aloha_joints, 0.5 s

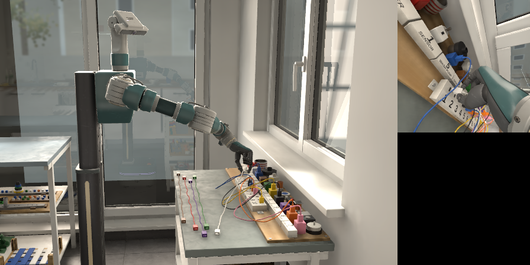R joints 72 10 -101 75 30 -87 67, 613 -14 879, 1 -52 -86, 100 1 0, 5, tips 17 33 124, 16 61 125, 6 45 64, -10 43 57, -22 42 52. Torso joints 766. Base. Camera 187 -1806 1434, 11 97 -20, 99 -11 1
[1.253, 0.170, -1.765, 1.314, 0.521, -1.525, 1.171, 0.05, 0.017, 0.033, 0.124, 0.016, 0.061, 0.125, 0.006, 0.045, 0.064, -0.010, 0.043, 0.057, -0.022, 0.042, 0.052, 0.766, 0.000, 0.000, 0.000]

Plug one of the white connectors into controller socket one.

[1.235, 0.080, -1.810, 1.206, 0.500, -1.577, 1.129, 0.00, 0.016, 0.039, 0.123, 0.016, 0.055, 0.123, 0.006, 0.045, 0.064, -0.011, 0.043, 0.056, -0.022, 0.042, 0.052, 0.766, 0.000, 0.000, 0.000]
